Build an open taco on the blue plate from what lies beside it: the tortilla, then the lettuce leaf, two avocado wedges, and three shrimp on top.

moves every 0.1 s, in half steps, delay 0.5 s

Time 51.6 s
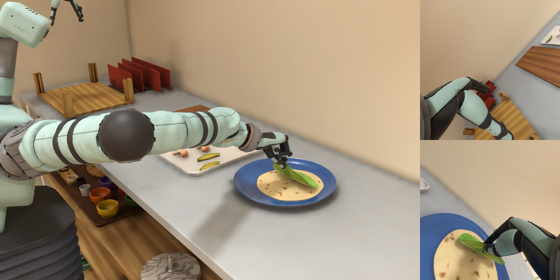C523 R536628497536592513587462530000t509537604i515542605m505538553e460575424 L377555634500600500419500442081t513510603i518411604m503410605e297551603

hold
hold
hold
R498496501
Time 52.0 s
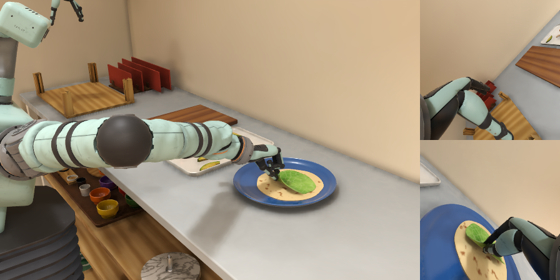C523 R532634496535593513588463531000t509537604i515542605m505538553e459577423 L377555634500600500419500442081t513510603i518411604m503410605e297551604

hold
hold
hold
Rt504509497i501490496m500500501
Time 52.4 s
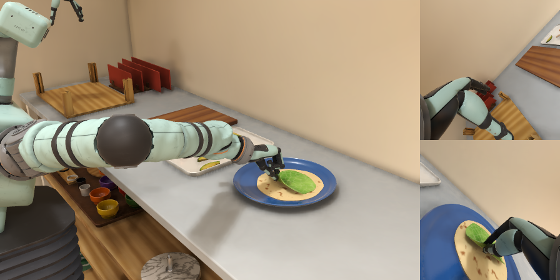C523 R532634496535593513588463531000t509537604i515542605m505538553e459577423 L377555634500600500419500442081t513510603i518411604m503410605e297551603

Rt504498499i500501499m500499504
Rt504486500i499514500m500500505
Rt504482500i499518500m500499507
Rt503483500i498517500
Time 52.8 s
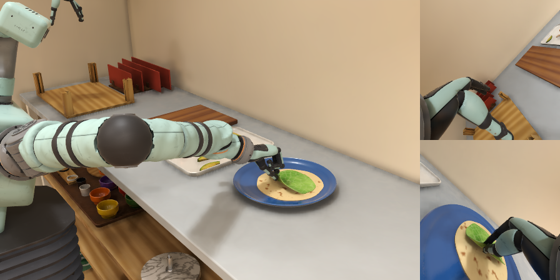C523 R532634496535593513588463531000t509537604i515542605m505538553e460577423 L377555634500600500419500442081t513510603i518411604m503410605e297551603

Rt501491500i499508500
Rt500497500m500500502
hold
hold
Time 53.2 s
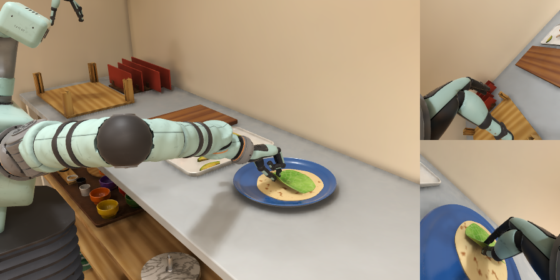C523 R532634496535593513588463531001t511529604i514549605m505537557e460577423 L377555634500600500419500442081t513510603i518411604m503410605e297551603

hold
hold
hold
R492494498
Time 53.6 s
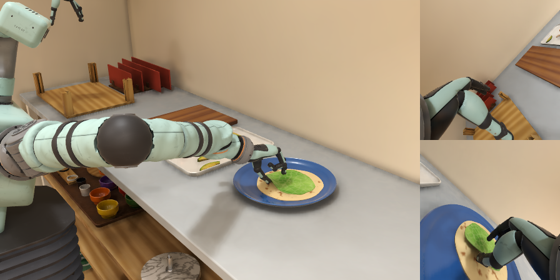C523 R532634496535593513588463531019t513517604i513561605m505537561e460577423 L377555634500600500419500442081t513510603i518411604m503410605e297551603

R483492496
R477484494
R477472492498500500500
R481462493
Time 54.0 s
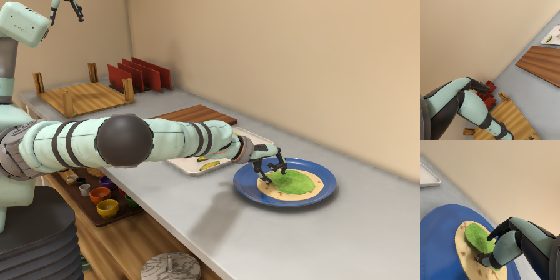C523 R532634496535593513588463531019t513518604i513561605m505537562e460577423 L377555634500600500419500442081t513510603i518411604m503410605e297551603

R485454494
R488460497
hold
hold
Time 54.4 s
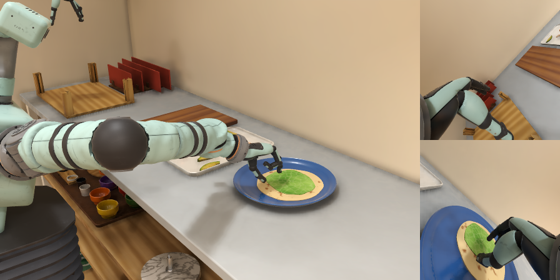C523 R529632495535593513588463531018t513518604i513561605m505537562e458577421 L377555634500600500419500442081t513510603i518411604m503410605e297551603

hold
hold
hold
Rt500497501i500504501
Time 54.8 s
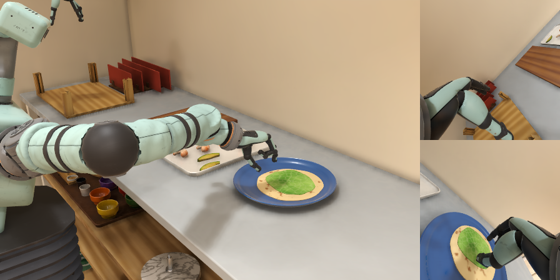C523 R526624494535593512587463531018t513518604i513561605m505537562e455577417 L377555634500600500419500442081t513510603i518411604m503410605e297551603

Rt500489502i500513502
R498496500t500479500i500522500
Rt500477498i500522497
Rt500482497
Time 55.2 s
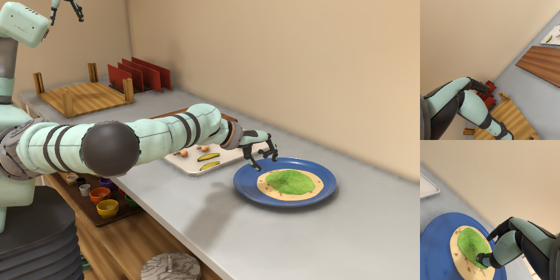C523 R526624494535593512588463531018t513518604i513561605m505537562e455577417 L377555634500600500419500442081t513510603i518411604m503410605e297551604

hold
hold
hold
hold
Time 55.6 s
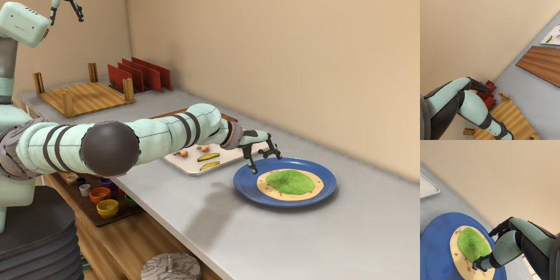C523 R526624494535593512588463531042t512503606i512579606m505537562e455577417 L377555634500600500419500442081t513510603i518411604m503410605e297551604

hold
hold
hold
R496490526499496504500t500508501i500493501
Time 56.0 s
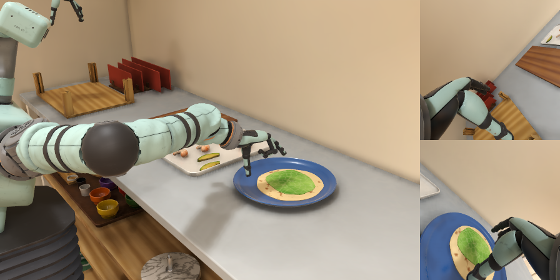C523 R526624494535593512588463531060t512490603i512588604m505537562e455577417 L377555634500600500419500442081t513510603i518411604m503410605e297551604

R492484556498492508500t500511498i500485493
R488482581498488510500t500514492i500483487
R486482598495484511500t500513487i500488488
R484484605495484513500t500510489i501491494
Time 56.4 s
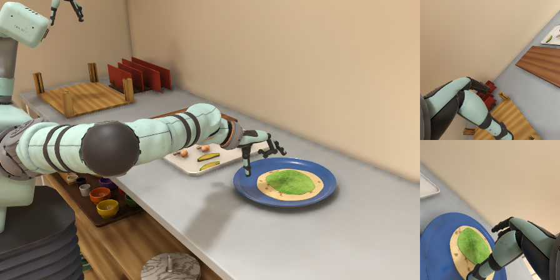C523 R526624494535593512588463531061t512489603i512588603m505537562e455577417 L377555634500600500419500442081t513510603i518411604m503410605e297551604

R482484607495486511500t501511494i501497499e539464590
R482486605495486511500t501506498i501495500
R484488605495486511500
R484490605495486511500t500499499i500499499
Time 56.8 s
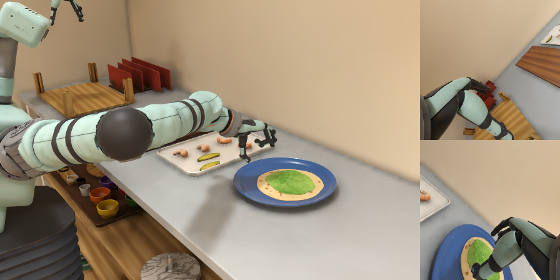C523 R524621508528595512587469538037t513503599i513570595m505537562e460574424 L377555634500600500419500442081t513510603i518411604m503410605e297551603

R484492605495486511500t500502499i500497499m500500499
R485492603496486509500t500503500i500499500m500500501
R485490603494486509500t499500500i500498500m500500501
R485488603493486511500t500499500i500500501
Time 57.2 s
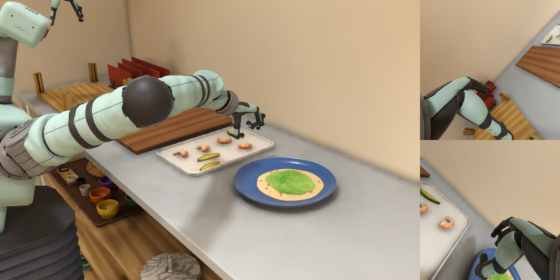C523 R520619531518598510585479549024t514514591i514564592m505537562e467567443 L377555634500600500419500442081t513510603i518411604m503410605e297550603

R485488599493486511500t500499500i500499500
R489490578496488507500t500503499i500497499m500500498
R491494551499492506500t500501500i500500499m500500499
R495494528500494502500t500501500i500501500
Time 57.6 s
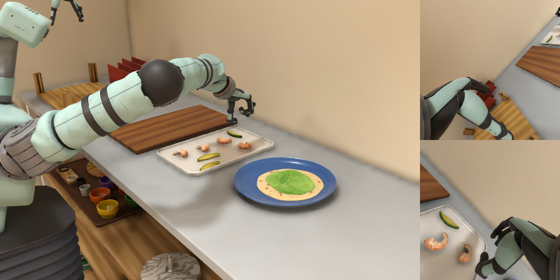C523 R515618555509599506581489558020t514516591i514562591m505537562e471564465 L377555634500600500419500442081t513510603i518411604m503410605e297551603

R499494512500498500500m500500501
R500496502500500500500
hold
hold
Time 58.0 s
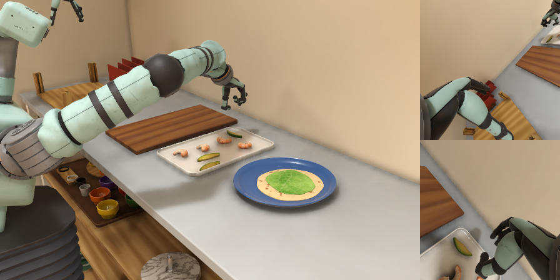C523 R511617574501600501575499566019t513516590i514560591m505537562e470566486 L377556634500600500419500442081t513510603i518411604m503410605e297551603

hold
hold
R500498494
hold
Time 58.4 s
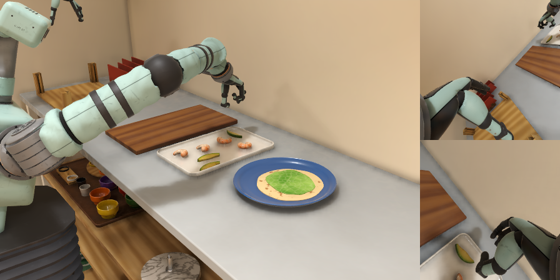C523 R511616578500600500574500567020t513517590i514561591m505537562e469567491 L377555634500600500419500442081t513510603i518411604m503410605e297551603

hold
hold
R499518498
R497542497
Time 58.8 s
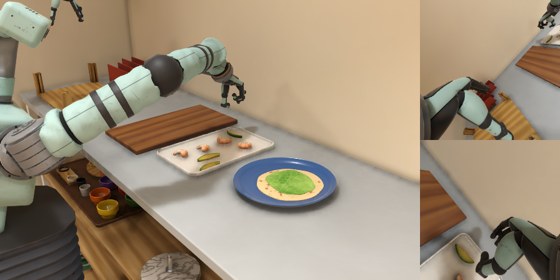C523 R511616578500600500574500567020t513517590i514561591m505537562e469567491 L377555634500600500419500442081t513510603i518411604m503410605e297551603

R497560495500502500500
R497568495
R497560497500502500500
R497546497
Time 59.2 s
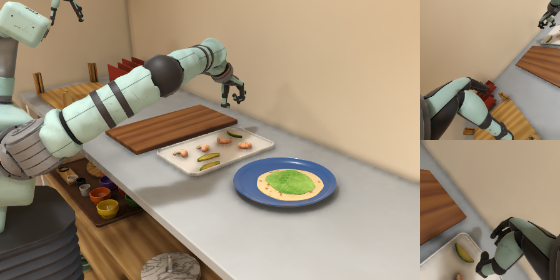C523 R511617577500600500574500567020t513517590i514561591m505537562e469567491 L377555634500600500419500442081t513510603i518411604m503410605e297551603

R499534498
R499528498
R499524498
R499522496
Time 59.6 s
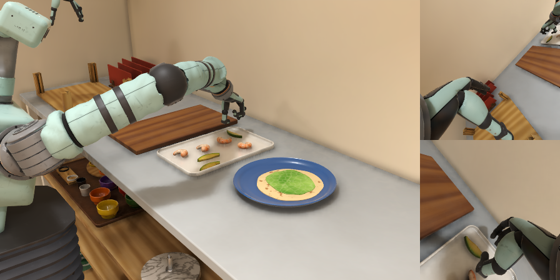C523 R510631577500600500575500566020t513517590i514561591m505537562e471572491 L377555634500600500419500442081t513510603i518411604m503410605e297551604

R499512498
hold
R497500497i500501501
hold
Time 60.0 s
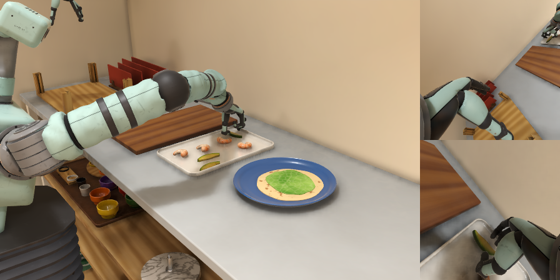C523 R510639577500600500575500566020t513517590i514561591m505537562e472576492 L377555634500600500419500442081t513510603i518411604m503410605e297551603

Rt501503500i500498501
Rt501505500i500496501
hold
Ri500496500
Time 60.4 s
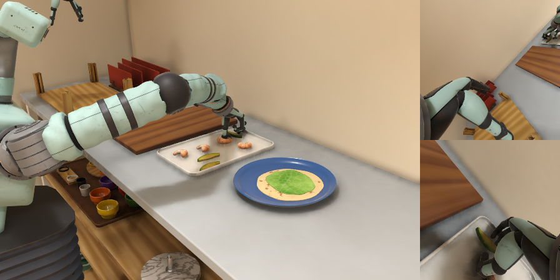C523 R510641577500600500575500566019t513517590i514561591m505537562e472578492 L377555634500600500419500442081t513510603i518411604m503410605e297551603

Rt500502500i500496500
Ri500496501
Rt500502500i500496501
Rt500503500i500496501
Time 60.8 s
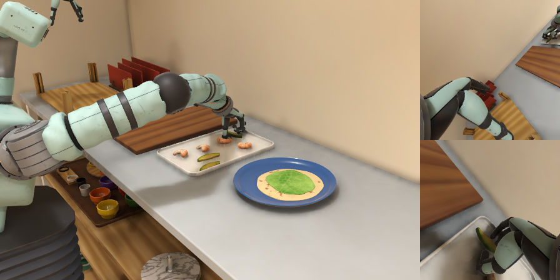C523 R510641577500600500575500566015t514520590i514559591m505537562e472578492 L377555634500600500419500442081t513510603i518411604m503410605e297551604

Rt500503500i500496500
Rt500500499i500499500
Rt500502499i500497499m500500498
Rt501505498i501495498m500500497
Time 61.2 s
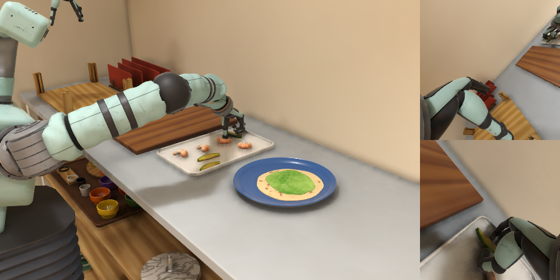C523 R510641577500600500575500566011t514523590i515555591m505537562e472578492 L377555634500600500419500442081t513510603i518411604m503410605e297551603

R499496498
R499478496t501506498i501495498m500500497
R502456492502502500500i501494498
R505440481500508500500m500500497
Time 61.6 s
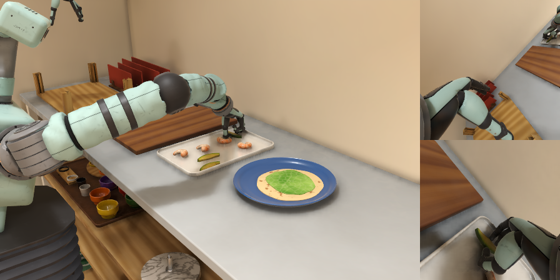C523 R510641577500600500575500566009t514523590i515553591m505537562e472578492 L377555634500600500419500442081t513510603i518411604m503410605e297551603

R511432466500514500500e491460485
R522436444500524500500e491460471
R533446424500530500500m500500498
R539462409500528500500
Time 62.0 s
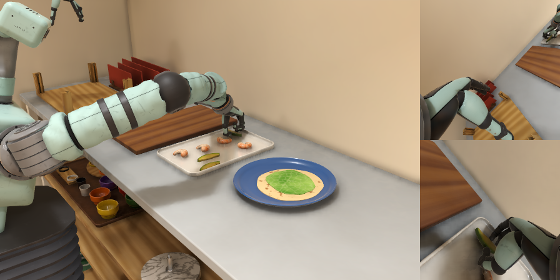C523 R510639577500600500575500566007t514525590i515552591m505537559e472577492 L377555634500600500419500442081t513510603i518411604m503410605e297551603

R541482401498524501500
R544492398498524501500m500500498
R544496398500526500500
R544496398500528500500
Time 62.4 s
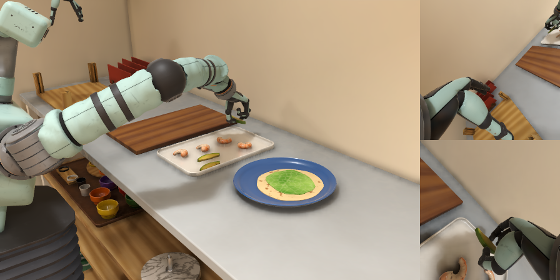C523 R515625568500600501584499555007t514525590i515552591m505537556e471569486 L377555634500600500419500442081t513510603i518411604m503410605e297551603

R544496400498526500500
R544498400498526500500
R544498400498526500500
R542500399500526500500
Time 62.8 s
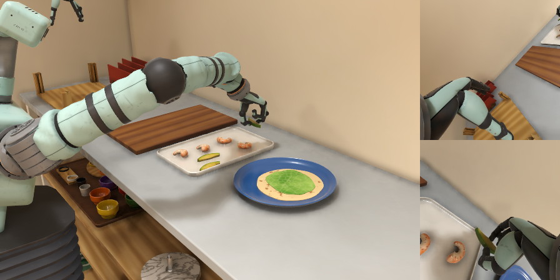C523 R525622547500600501593500537007t514525590i515552591m505537554e471565473 L377555634500600500419500442081t513510603i518411604m503410605e297550604

R542504399500524500500
R541512403498524500500
R538524413498526500500
R530540429498526500500
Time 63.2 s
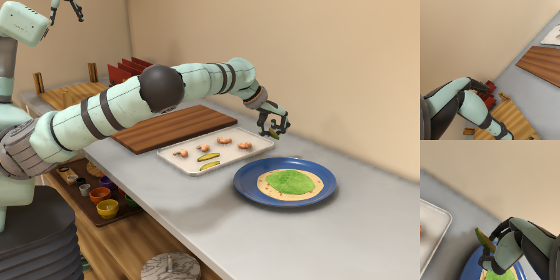C523 R536622525500600500598500518007t514525590i515552591m505537553e471566460 L377555634500600500419500442081t513510603i518411604m503410605e297550604

R521552448498524500500
R512546470500516500500e508516510
R503532486
R500524494500502498500
